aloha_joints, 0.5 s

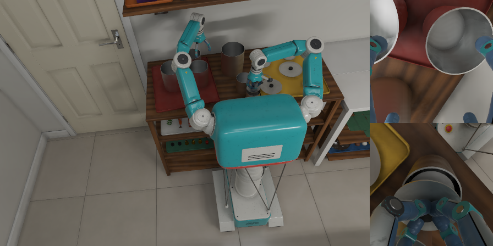R joints 115 42 -67 119 115 -91 14, 313 -54 116, 1 0 -100, 0 100 0, 5, tips 0 -8 120, 4 0 121, 0 10 121, -21 0 124. L joints 121 44 -91 48 112 -97 -81, 627 226 191, 12 1 -99, 34 94 5, 118, tips 0 65 123, 65 0 123, 0 -66 124, -65 0 124. Torso joints 251. Base. Camera -740 289 1267, 60 5 -80, -6 -99 -11
[2.104, 0.764, -1.596, 0.832, 1.948, -1.685, -1.420, 0.93, 0.000, 0.065, 0.123, 0.065, 0.000, 0.123, 0.000, -0.066, 0.124, -0.065, 0.000, 0.124, 2.003, 0.741, -1.163, 2.082, 2.010, -1.594, 0.242, 0.04, 0.000, -0.008, 0.120, 0.004, 0.000, 0.121, 0.000, 0.010, 0.121, -0.021, 0.000, 0.124, 0.251, 0.000, 0.000, 0.000]

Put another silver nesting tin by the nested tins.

[2.047, 0.682, -1.606, 0.533, 1.912, -1.680, -1.644, 0.93, 0.000, 0.066, 0.123, 0.066, 0.000, 0.123, 0.000, -0.066, 0.123, -0.066, 0.000, 0.124, 2.000, 0.744, -1.163, 2.084, 2.009, -1.592, 0.240, 0.00, -0.001, 0.008, 0.110, -0.019, 0.001, 0.102, -0.003, -0.018, 0.098, 0.018, 0.001, 0.093, 0.251, 0.000, 0.000, 0.000]
